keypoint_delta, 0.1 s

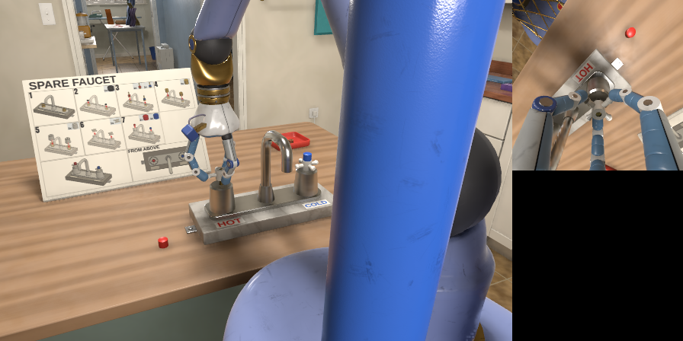R -78 325 707, 0 100 1, -60 -1 80, 39, tips 0 -26 146, 24 14 146, -25 15 146. Base. Camera 1290, 0 41 91, 100 1 0

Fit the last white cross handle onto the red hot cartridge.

R500505500491500512509501488t500505498i492497497m508496497
